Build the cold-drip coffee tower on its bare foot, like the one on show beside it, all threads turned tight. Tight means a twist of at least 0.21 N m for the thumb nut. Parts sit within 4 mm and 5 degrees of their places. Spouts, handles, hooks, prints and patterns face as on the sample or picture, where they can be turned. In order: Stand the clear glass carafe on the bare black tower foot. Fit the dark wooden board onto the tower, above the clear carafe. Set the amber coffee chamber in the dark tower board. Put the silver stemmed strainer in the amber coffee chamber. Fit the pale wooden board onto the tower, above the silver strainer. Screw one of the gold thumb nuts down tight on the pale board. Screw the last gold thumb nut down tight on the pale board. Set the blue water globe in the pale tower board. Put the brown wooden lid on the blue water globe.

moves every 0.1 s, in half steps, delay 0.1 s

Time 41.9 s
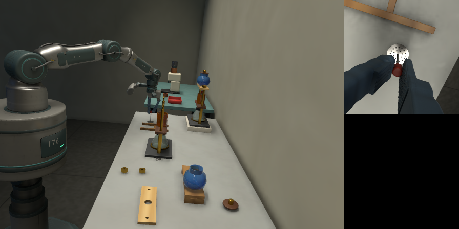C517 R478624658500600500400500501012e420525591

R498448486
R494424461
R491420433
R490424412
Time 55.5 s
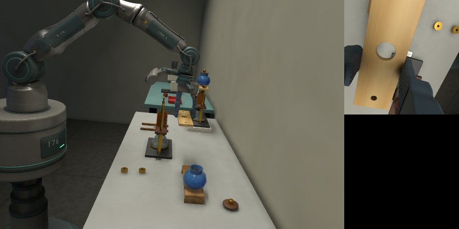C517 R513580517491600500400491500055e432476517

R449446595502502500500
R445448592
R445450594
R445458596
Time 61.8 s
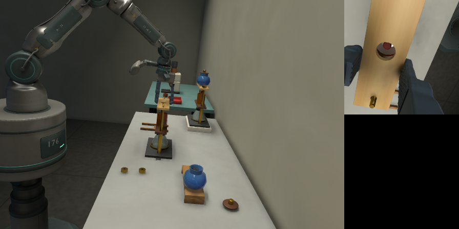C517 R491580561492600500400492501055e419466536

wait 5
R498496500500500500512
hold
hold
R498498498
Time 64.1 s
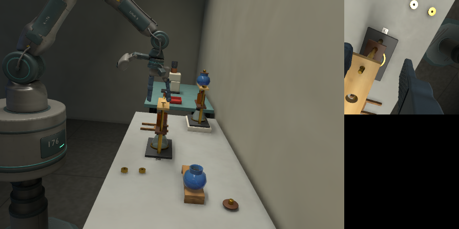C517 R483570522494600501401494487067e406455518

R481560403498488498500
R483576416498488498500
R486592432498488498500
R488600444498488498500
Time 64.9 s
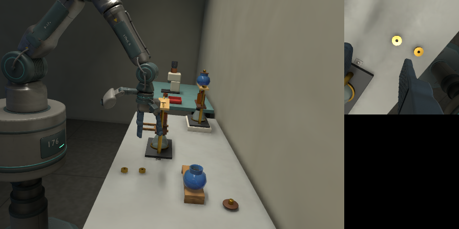C517 R478602493497600500405498470067e419465504

R497602490498490498500
R499586494498492498500
R498562500
R496542500
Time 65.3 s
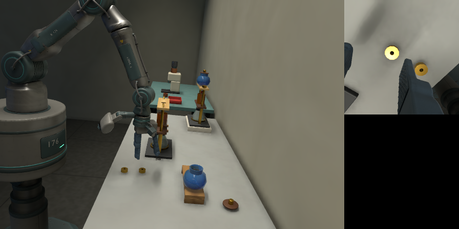C517 R477624490499600499407499463067e431477500

R498520500500500498500
hold
hold
hold
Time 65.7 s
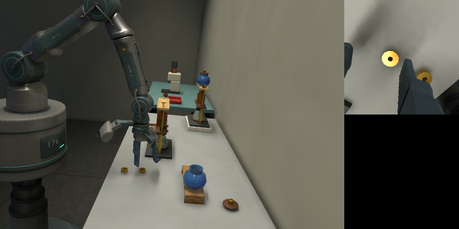C517 R477630490500600499407499462067e434481500

hold
hold
R500496502
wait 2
R498498502
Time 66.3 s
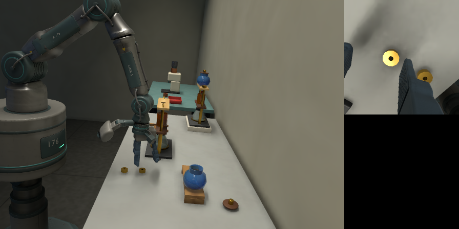C517 R477629491500600499407500462067e434481500

hold
hold
R498514500500500500475
R500530500
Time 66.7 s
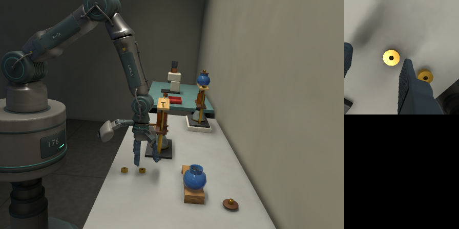C517 R477630491500600499407500462067e434481500

R502538500
R502534500
R500526502
R500518502
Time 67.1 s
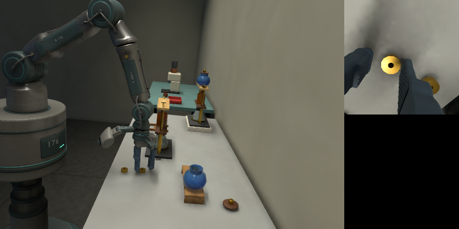C517 R478637491499600499407499462042e438486500

R502508500
R500502500
hold
hold
R498498500500500500474
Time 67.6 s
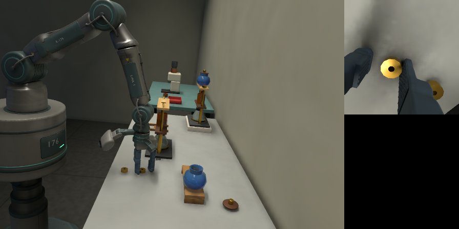C517 R478639491500600499407499462042e440488499

hold
hold
hold
hold
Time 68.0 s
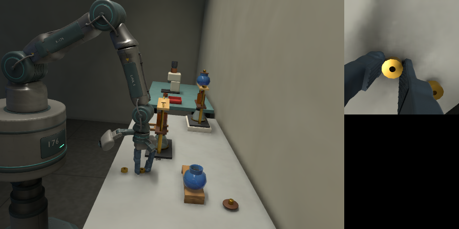C517 R478639491500600499407499462026e440488499

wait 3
R498472500
R498444500500496500500
R500408502500484500500
R500390504502474500500
R501380506502468500500
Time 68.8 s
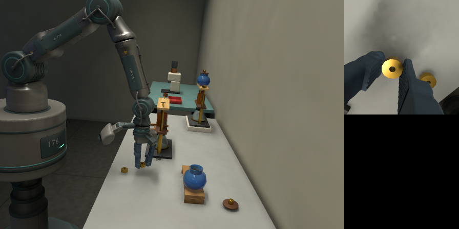C517 R478630491500600499409499458026e435481500

R503380508500468500500
R505380513500466500500
R506380519500466500500
R507382523500466500500
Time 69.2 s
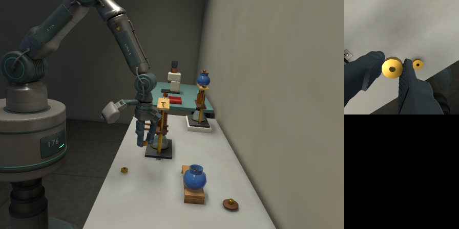C517 R479606493500600500421500439026e421466504

R511386531500466500500
R513390542502466500500
R516398554502466500500
R522414571500468500500
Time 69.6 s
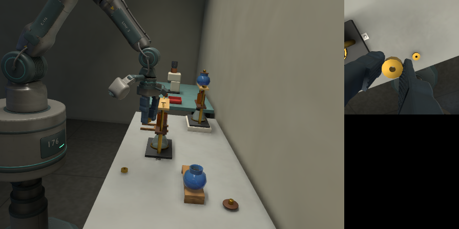C517 R481583499500600500438500422026e409457508

R530434588500468500500
R535454601502466502500
R535468605502466500500
R531486596502472500500
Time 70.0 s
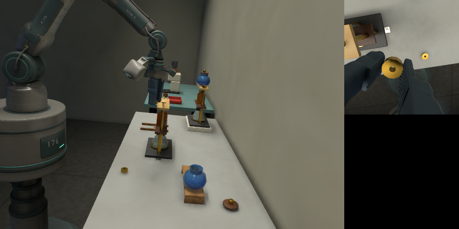C517 R487569516500600499458499409026e406455516

R525498583502480498500
R516512554502488498500
R509518529
R501514508
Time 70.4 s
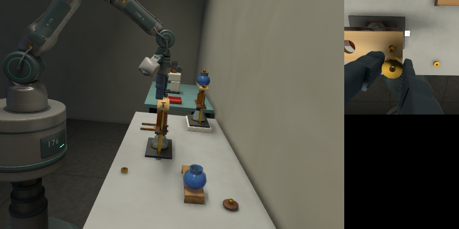C517 R493568533500600499472499404026e410458522

hold
hold
hold
hold
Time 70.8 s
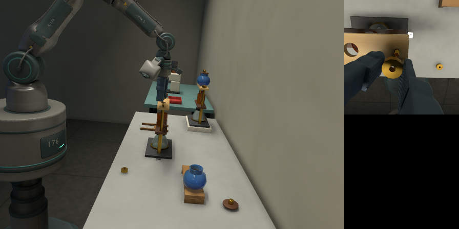C517 R493570534500600500473500404026e411459523

hold
R496498498
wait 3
R500498498
R502500496
R507500495
R507500495
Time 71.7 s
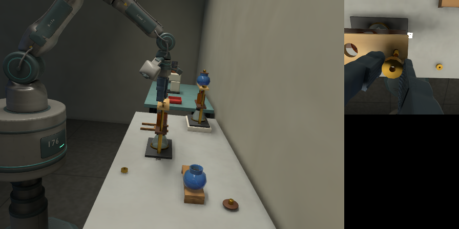C517 R494571534500600500473500404026e412459523

R509500495
R508500497
R506502497
R500506498
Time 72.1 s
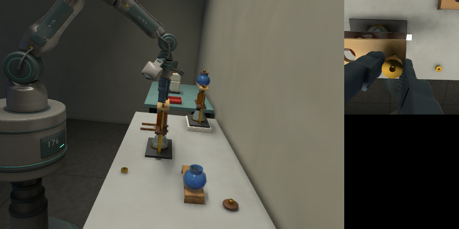C517 R496571533500600500473500404026e414460523

R498508498
R496508500
R496508500
R496508500
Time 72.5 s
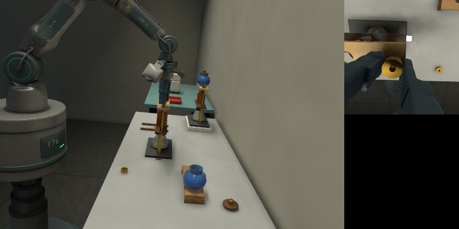C517 R496573533500600500473500404026e415461523

R498508498
R498508498
R498508498
R496508500
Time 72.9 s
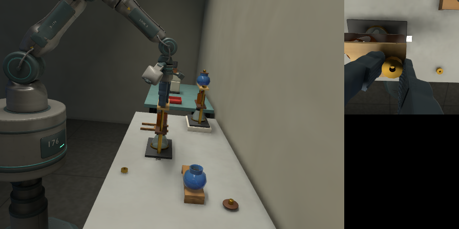C517 R496576533500600500473500404026e416461523

R496510498
R496512498
R496514498
R498498498
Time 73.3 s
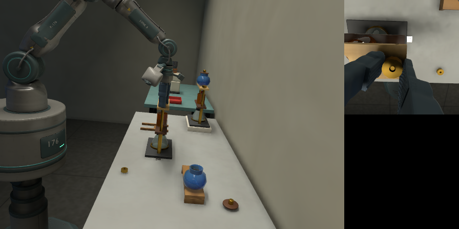C517 R496577533500600500473500404026e416462523

hold
hold
hold
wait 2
R492498501500548500500
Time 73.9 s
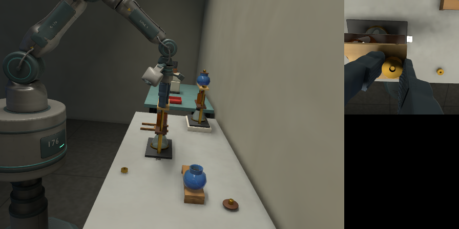C517 R496577533500600500473500404026e416462523

R487498505500596502500
R487498509500624502500
R489498509500624502500
R491498511500624502500
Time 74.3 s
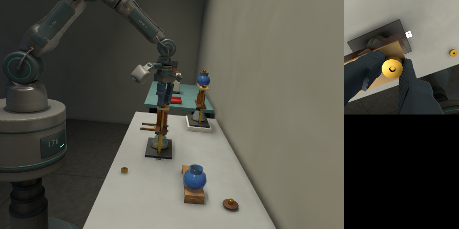C517 R495577534500600500428500431026e415461523

R495498511500624502500
R499498512500626500500
R501498512500626500500
R505498511502624500500
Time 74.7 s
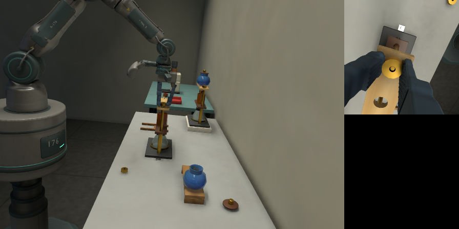C517 R494577536500600499401500511026e415461525

R507498509502624498500
R509498507500624498500
R511498505500626498500
R512498501500626498500
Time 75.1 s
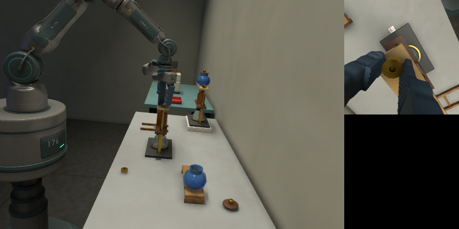C517 R496577539499600500444500583026e416462525

R512498497500624498500
R511498495498624498500
R511498491498624498500
R509498489498624498500
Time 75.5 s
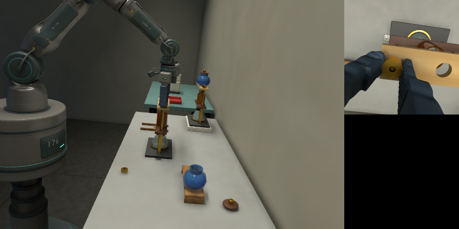C517 R499577539500600501528500596026e418464525

R508498487498624500500
R504498484498624500500
R502498484498624500500
R498498484498624500500
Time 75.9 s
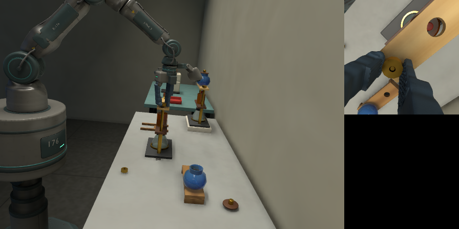C517 R501577537500600501591500541026e419464525

R494498483498626500500
R492498485498626502500
R490498485498624502500
R485498488498624502500
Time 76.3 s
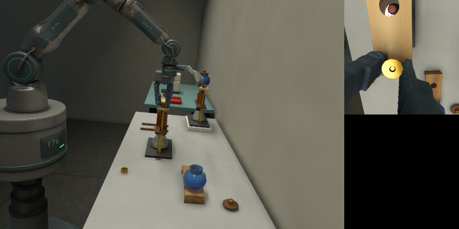C517 R500577534501600501590500455026e419464523

R485498490498616502500
R489498495498576502500
hold
R496498498500504502500
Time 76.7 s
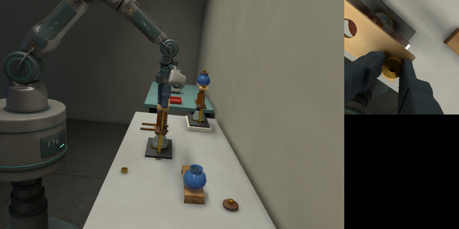C517 R498577533501600500535500406026e417463523

hold
hold
R498498496500500500512
R501498494500492500500
R507498495500452500500
